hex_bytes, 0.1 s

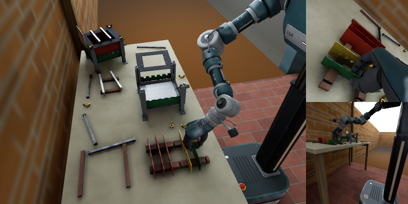R 135 744 524, -4 100 -2, -98 -4 -18, 10, tips 15 33 125, 23 60 126, 6 56 124, -10 40 66, -22 39 60. Base. Camera 1594, -3 68 73, 100 4 0

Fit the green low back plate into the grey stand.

800800800800800800FFB80180D8008017EC8017FF7EE7FF800800800800800800800800800
